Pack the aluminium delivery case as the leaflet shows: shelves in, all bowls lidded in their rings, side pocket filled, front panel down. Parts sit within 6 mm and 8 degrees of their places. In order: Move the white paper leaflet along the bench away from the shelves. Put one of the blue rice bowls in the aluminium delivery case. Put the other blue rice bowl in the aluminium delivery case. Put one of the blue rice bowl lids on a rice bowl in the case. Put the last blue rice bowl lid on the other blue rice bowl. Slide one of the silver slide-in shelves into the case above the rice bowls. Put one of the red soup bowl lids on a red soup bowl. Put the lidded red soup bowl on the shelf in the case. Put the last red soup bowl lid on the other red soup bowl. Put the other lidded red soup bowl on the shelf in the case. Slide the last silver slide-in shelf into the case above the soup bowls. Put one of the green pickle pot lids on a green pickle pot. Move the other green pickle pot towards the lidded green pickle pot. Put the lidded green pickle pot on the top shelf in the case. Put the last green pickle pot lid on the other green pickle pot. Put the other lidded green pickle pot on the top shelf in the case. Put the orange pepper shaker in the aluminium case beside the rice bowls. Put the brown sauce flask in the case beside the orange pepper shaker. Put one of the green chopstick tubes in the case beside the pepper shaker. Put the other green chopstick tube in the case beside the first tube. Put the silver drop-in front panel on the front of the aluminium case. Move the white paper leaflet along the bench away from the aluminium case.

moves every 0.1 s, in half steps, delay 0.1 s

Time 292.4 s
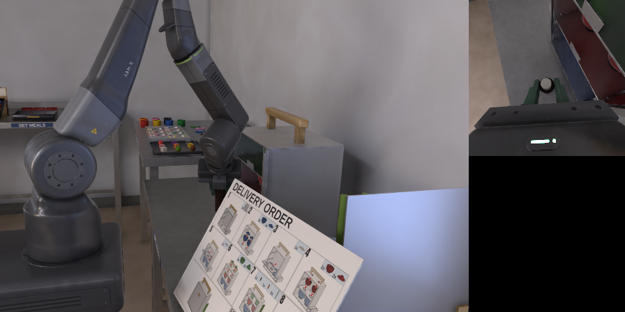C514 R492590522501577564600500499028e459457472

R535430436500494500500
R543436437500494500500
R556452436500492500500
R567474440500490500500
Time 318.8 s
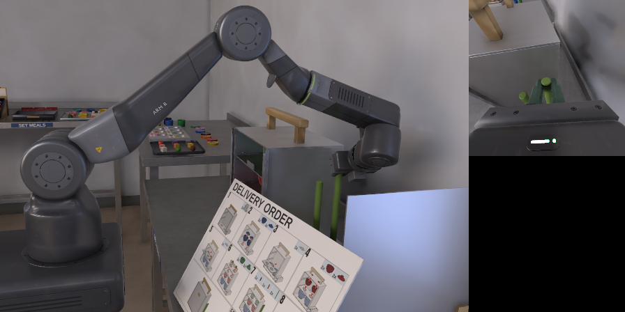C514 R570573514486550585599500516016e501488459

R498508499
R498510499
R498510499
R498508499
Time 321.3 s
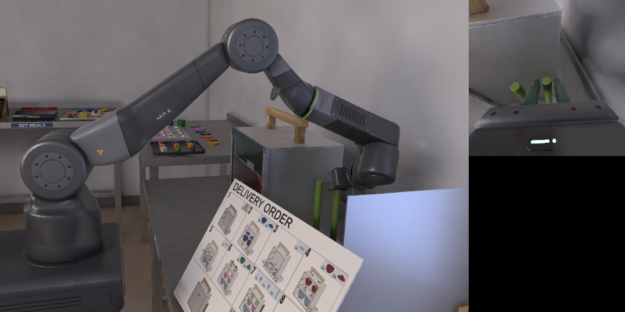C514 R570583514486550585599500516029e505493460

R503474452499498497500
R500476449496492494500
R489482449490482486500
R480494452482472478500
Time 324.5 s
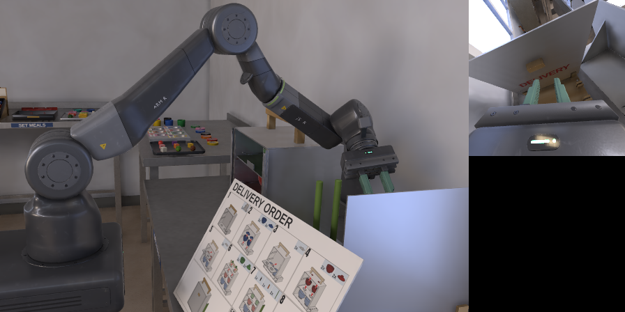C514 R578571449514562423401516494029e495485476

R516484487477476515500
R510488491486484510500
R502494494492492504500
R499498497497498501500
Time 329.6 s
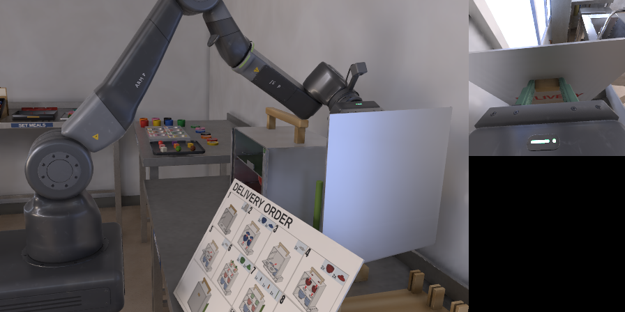C514 R573539447540550423412500453049e474464469

R460418560500478500500
R463420559498478499500
R465418559499476497500
R464418561501476498500
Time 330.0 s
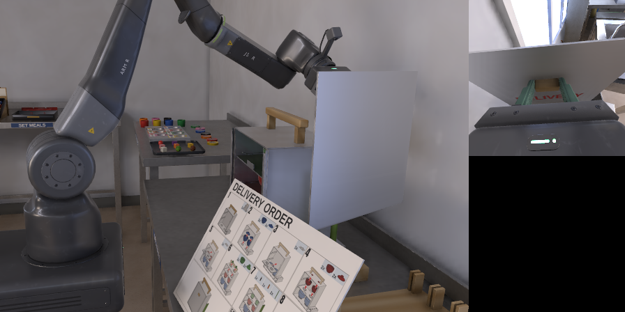C514 R565522460553550431421499439049e458455468

R464418561501476498500
R464418561498476499500
R462420562498476499500
R461422564501474498500
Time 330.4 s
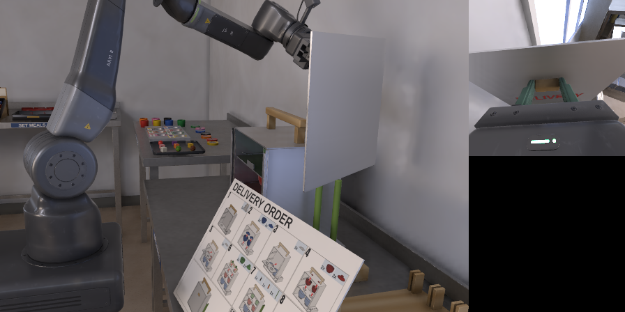C514 R557504474565550442433499425049e444449465

R459422564501474498500
R455424564501474498500
R451430567501472498500
R446434570500470500500
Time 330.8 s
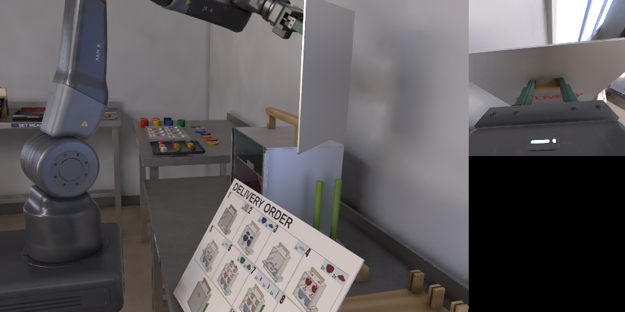C514 R548488488575550456449500414049e432446461

R441442572498468499500
R437452572499466497500
R431468575501466498500
R426482577500466500500
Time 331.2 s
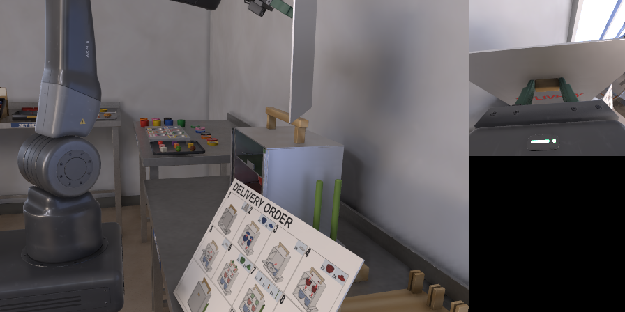C514 R536476504583550475472499404049e423444455

R426502577500466500500
R427522575500464500500
R430540572500468500500
R436554568500470500500
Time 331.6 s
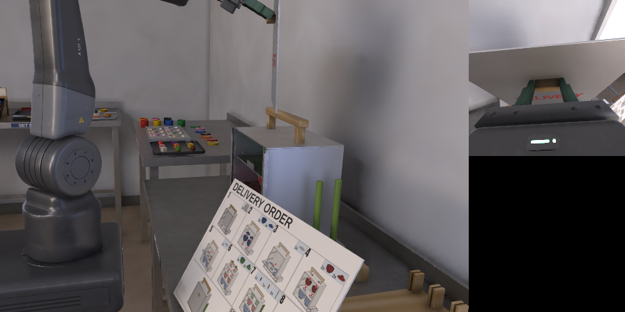C514 R520476522587550498498499400049e417443449

R446566563500474500500
R453572557500478500500
R461574552500482500500
R468568546500486500500
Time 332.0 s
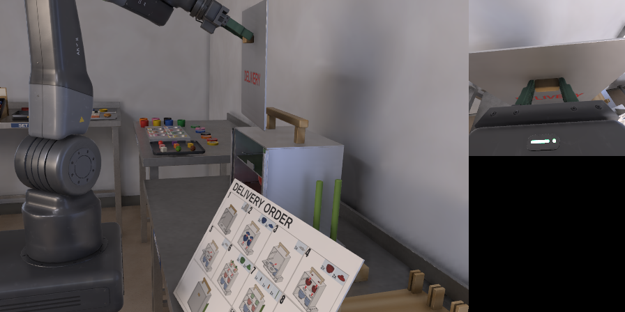C514 R507489536586550515517500402049e416443448

R475554533500488500500
R483540522500492500500
R490520509500496500500
hold
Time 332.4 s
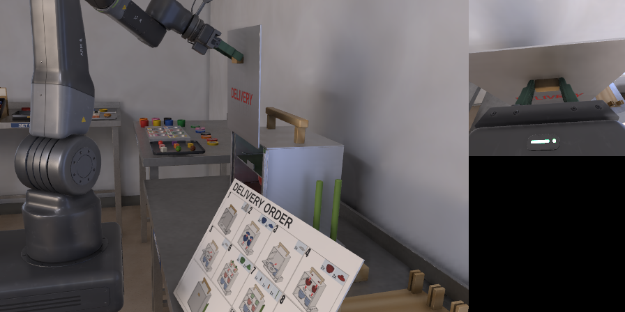C514 R502501544584550522526500403049e417443452

hold
hold
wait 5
R501498496
hold
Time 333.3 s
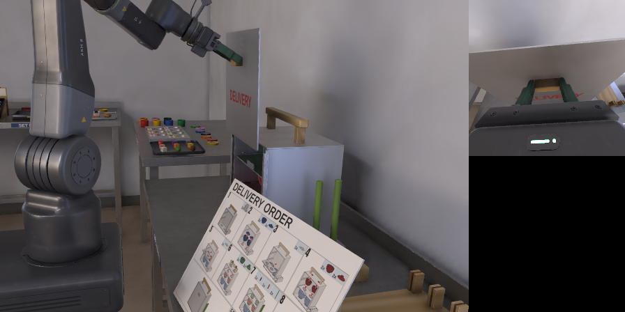C514 R501502544584550523527499404049e417443453

hold
hold
R503496499
R507496498501500498500
R509498499501500496500
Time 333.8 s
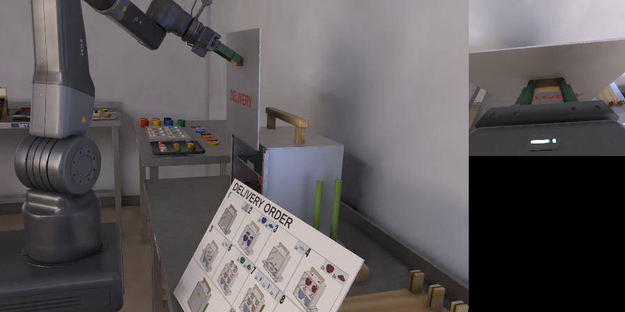C514 R502502544584550523527499404049e417443453

R510498502
R510498502
R511498500501500496500
R511498500
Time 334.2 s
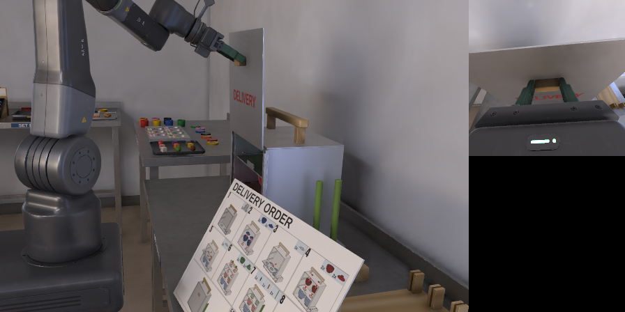C514 R504502545584549523527500404049e418444454

R509498499
R508496501
R508496501
R510498502
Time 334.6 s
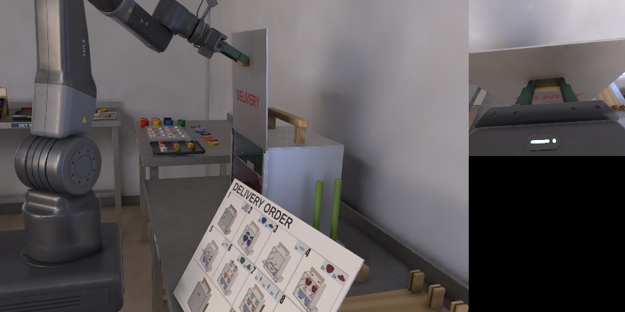C514 R506502545585548523527500404049e419444455

R508500501
R507504498
R503506497
R501508498
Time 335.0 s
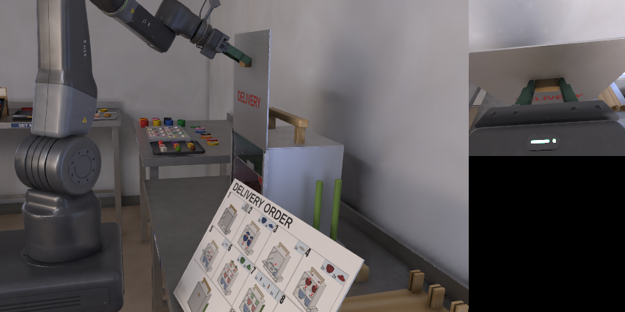C514 R508503546585548523527500404049e419444456

R501508498
R501508498
R499508497
R499508497
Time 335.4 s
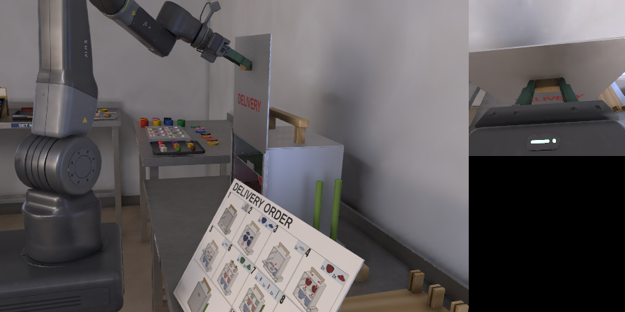C514 R508505546585548523527500404049e420444457

R499508497
R499506497
hold
hold
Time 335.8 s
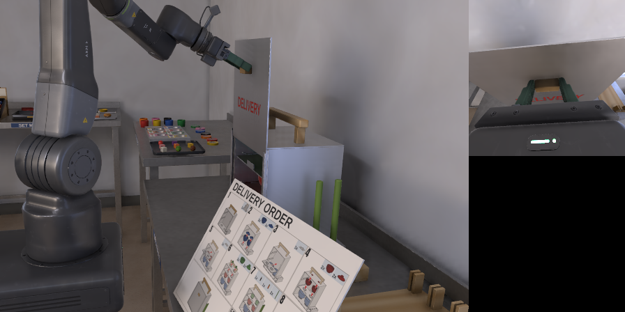C514 R508508546585547523527500404049e420444458

hold
R499514497
R499534497
R501548498
R501554498
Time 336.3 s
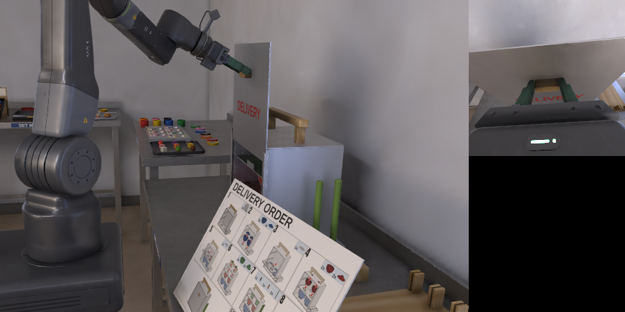C514 R508511546585547523527500404049e421444459

R501556498
R499556497
R499556497
R499556497
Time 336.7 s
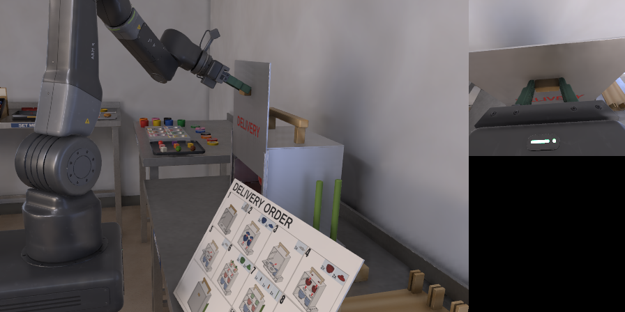C514 R508524546585547523527500404049e424446465

R499556497
R499556497
R499554497
R499556497
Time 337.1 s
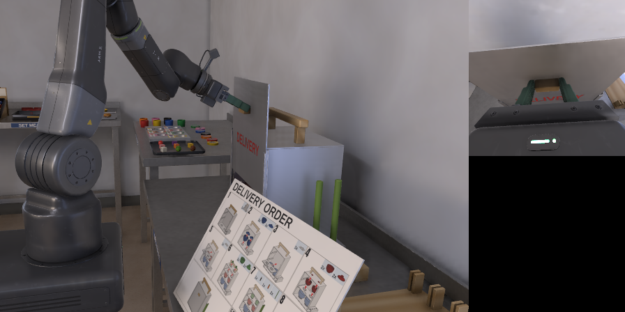C514 R508537546585547523527500404049e429448472

R500556496
R500554496
R499554497
R499556497
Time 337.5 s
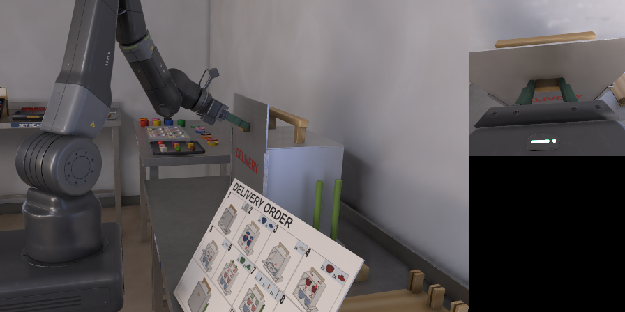C514 R508549546585547523527500404049e435451480

R499556497
R499556497
R499554497
R499552497
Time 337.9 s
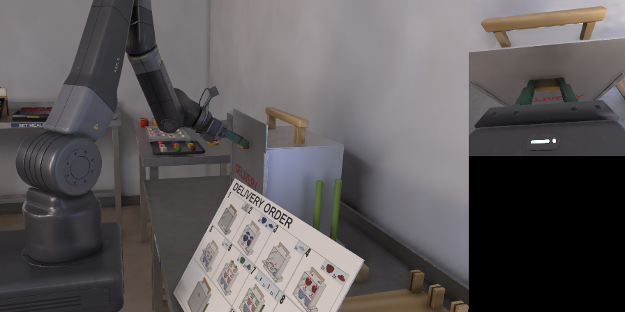C514 R508562546585547523527500404049e441456489

R500542496
R500530496
R499520497
R499516497
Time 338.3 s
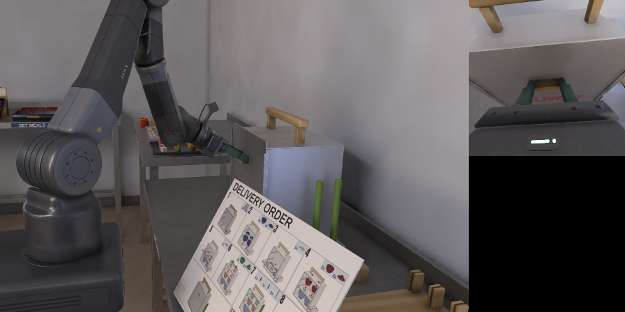C514 R508572546585547523527500404049e447462496

R499512497
R499510497
R499506497
hold
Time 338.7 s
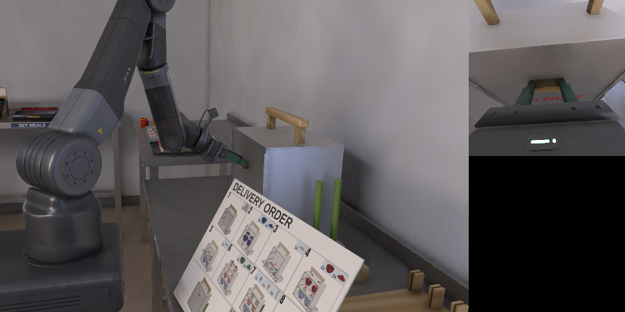C514 R508576546585547523527500404049e449464499

hold
hold
R499498497
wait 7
R499498497500500500513
hold
hold
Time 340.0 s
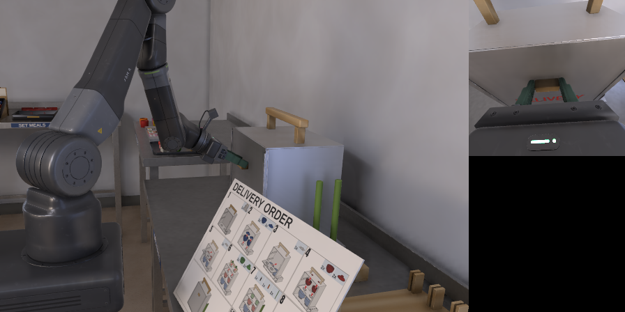C514 R508576546585547523526500404049e449464499

hold
hold
hold
R485492494
R473484488
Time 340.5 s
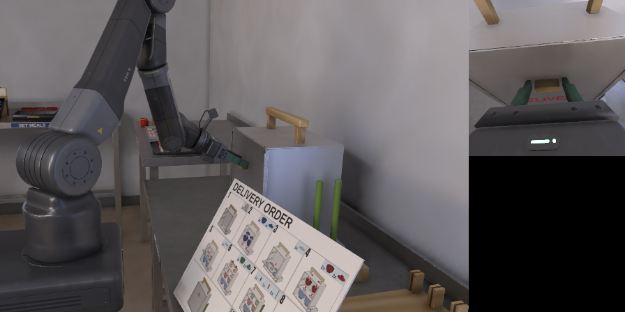C514 R508576546585547523526500404062e449464499

R465474474500504504500
R465466457501510509500
R474464433501518515500
R488464412499524519500
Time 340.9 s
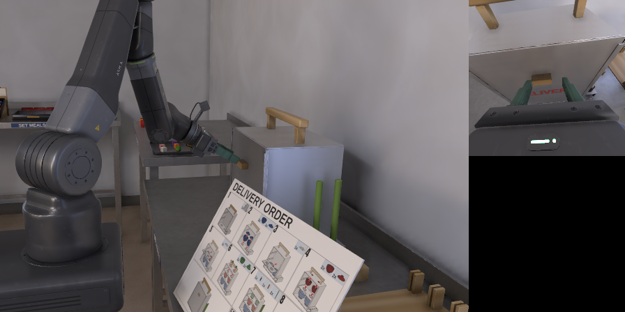C514 R501570539584551519522501402062e442458493

R498468403500526523500
R500474402500528523500
R504480405500528523500
R507484408500526523500
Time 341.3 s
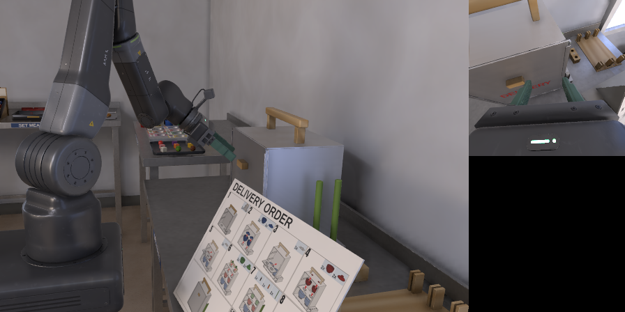C514 R500564519576565504502503400062e433450477

R510486412499526521500
R510488412499528521500
R513490413500528523500
R516492412500528523500
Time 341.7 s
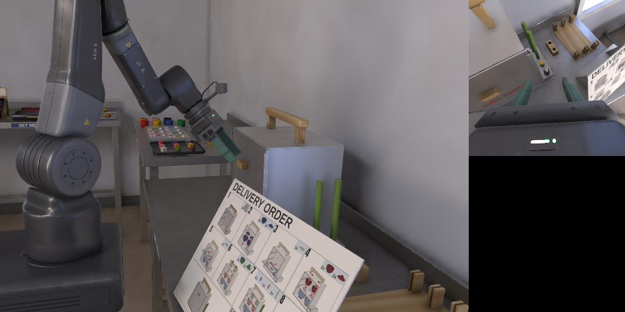C514 R502561499563577490482502402062e428446464

R517494408499530525500
R519494404498532527500
R523494400498536529500
R523494398499538532500
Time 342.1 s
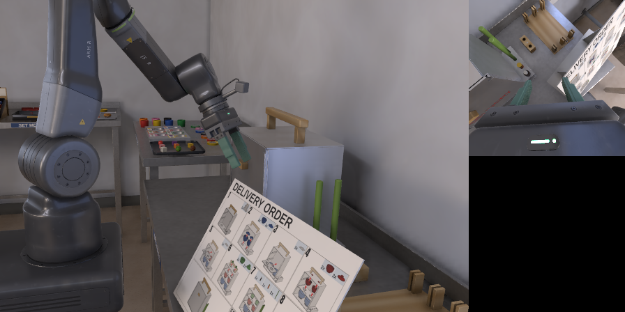C514 R506560480544587478460497408062e426444457

R525494398498542533500
R528492397497544535500
R527488399498544540500
R526486401500546540500
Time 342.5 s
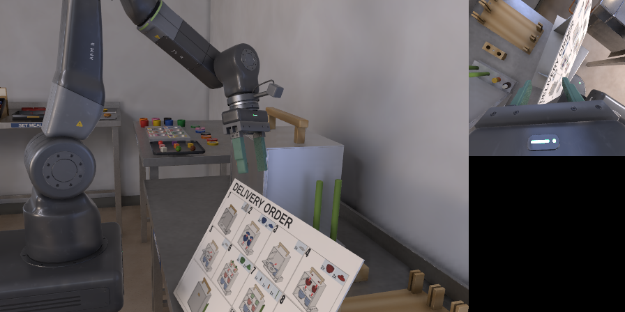C514 R511558458512595470437483424062e433445456

R528484404498546540500
R526484407498546540500
R523484417497542535500
R519486428499536532500
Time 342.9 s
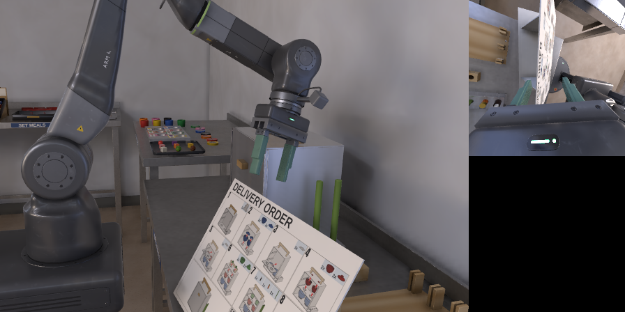C514 R517555438473592473423463449062e452450454

R511490447498526523500
R506494466499516515500
R500494483499508508500
hold
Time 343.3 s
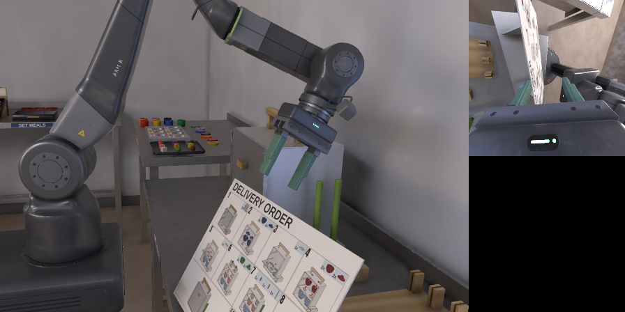C514 R519553428455587479422451462062e465456450

hold
hold
hold
hold
hold
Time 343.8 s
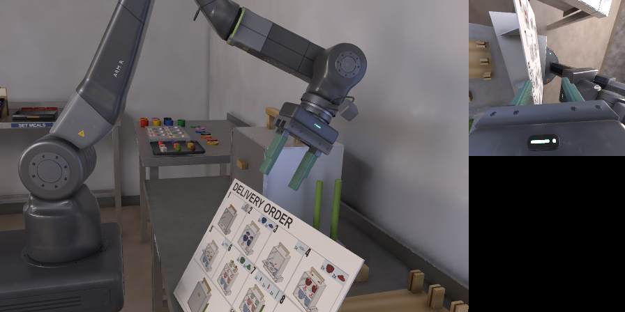C514 R519553428455586479422450463062e466456449

hold
hold
R495498502
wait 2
R497500501
hold
R499502502500500500471
